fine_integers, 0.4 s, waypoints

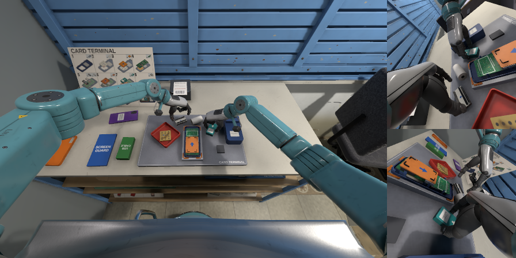R 531 -90 30, 1 1 -100, 41 91 1, 20, tips 15 23 124, 16 71 125, 6 44 72. L 581 63 66, 1 -1 -100, -44 90 -1, 45, tips 16 -5 125, 15 -88 125, 6 -43 74. Base. Head 0 54. Camera 120 0 598, 58 0 -81, 0 -100 0
53125,-9025,2964,6593,30689,193,1955,1531,2272,12413,1565,7082,12522,635,4374,7242,58104,6311,6626,-7072,30580,-207,4535,1574,-539,12459,1535,-8837,12523,561,-4311,7398,0,0,0,8,9493

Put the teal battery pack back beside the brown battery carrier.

52308,-8234,6426,6050,30800,188,395,1539,3305,12202,1666,6082,12322,636,4373,6844,58098,6310,6634,-7072,30580,-207,4526,1569,-552,12461,1529,-8865,12536,559,-4313,7410,-15,-3,0,6,9495
